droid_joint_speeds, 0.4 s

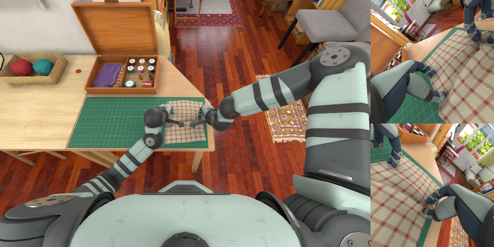R joints 108 21 44 121 37 43 2, 460 -73 765, 3 21 -98, 100 -2 3, 17, tips 13 26 104, 19 53 105, 5 59 105, -9 34 53. L joints 16 15 136 119 -41 89 -173, 462 68 765, 1 -11 -99, -100 2 -1, 48, tips 13 -9 105, 20 -69 105, 5 -71 106, -9 -34 55. Torso joints 653. Base. Head 0 62. Camera 117 0 1367, 47 0 -88, 0 -100 0

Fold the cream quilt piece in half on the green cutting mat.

[0.00, 0.00, 0.00, 0.00, 0.00, 0.00, 0.00, 0.78, 0.000, 0.000, 0.000, 0.000, 0.000, 0.000, 0.000, 0.000, 0.000, 0.000, 0.000, 0.004, 0.01, -0.17, 0.23, -0.11, 0.23, 0.18, -0.02, 0.10, 0.000, 0.025, -0.001, 0.000, -0.027, 0.000, -0.003, -0.035, -0.005, 0.000, 0.000, 0.000, 0.000, 0.000, 0.000, 0.000, 0.00, 0.00]
